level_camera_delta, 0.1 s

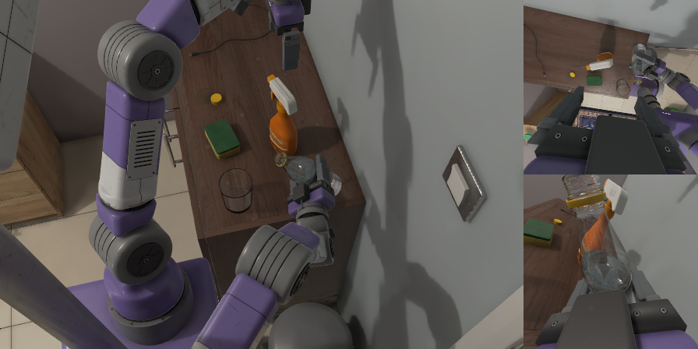R 83 1095 655, 0 18 98, 77 -63 12, 62. L 23 790 753, 0 100 0, 23 0 -97, 94. Camera 1204, -2 86 50, 100 2 0

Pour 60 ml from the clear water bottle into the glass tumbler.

R490501504503496483496 L500500500
